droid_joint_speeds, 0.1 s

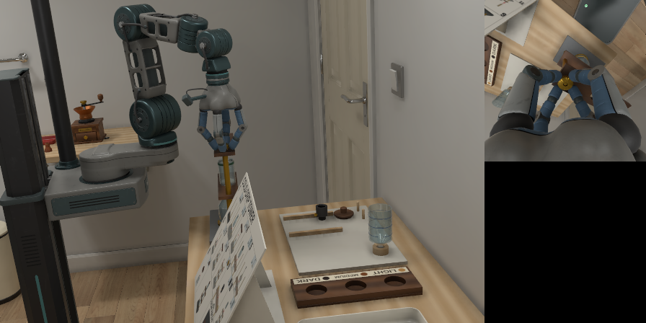R joints 8 43 -14 123 -1 71 -119, 388 -216 293, 0 0 -100, 35 94 0, 25, tips 0 -22 157, 22 0 158, 0 22 158, -21 0 158. Torso joints 578. Base. Camera 177 -1686 692, 16 94 -29, 98 -20 -8

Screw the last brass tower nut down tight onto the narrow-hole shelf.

[-0.23, 0.29, 0.12, -0.12, 0.06, 0.02, 1.92, 0.95, 0.000, 0.036, -0.020, -0.053, 0.000, -0.033, 0.000, -0.051, -0.030, 0.054, 0.000, -0.033, 0.000, 0.000, 0.000, 0.00]
